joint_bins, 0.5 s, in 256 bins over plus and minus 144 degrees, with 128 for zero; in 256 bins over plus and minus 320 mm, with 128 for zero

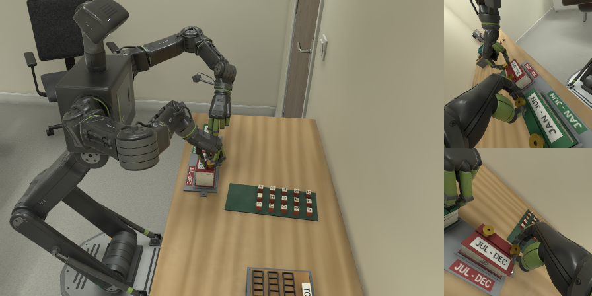R joints 112 48 -110 139 55 -75 93, 401 -134 93, 6 1 -100, 99 8 6, 16, tips 13 31 124, 24 63 125, 5 61 124, -10 43 56, -22 42 51. L joints 101 44 -102 108 123 -51 -43, 401 57 93, -1 -7 -100, 9 99 -7, 17, tips 16 -31 124, 24 -62 125, 6 -63 125, -10 -42 56, -22 -42 51. Torso joints 359. Base. Camera 469 -1238 880, -2 84 -55, 100 5 3

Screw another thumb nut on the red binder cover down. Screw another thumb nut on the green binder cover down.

132 106 124 114 153 107 175 2 128 128 128 128 128 128 128 128 128 128 128 128 128 128 128 123 110 134 105 136 92 85 4 127 128 128 128 128 128 128 128 128 128 128 128 128 128 128 128 128 128 128
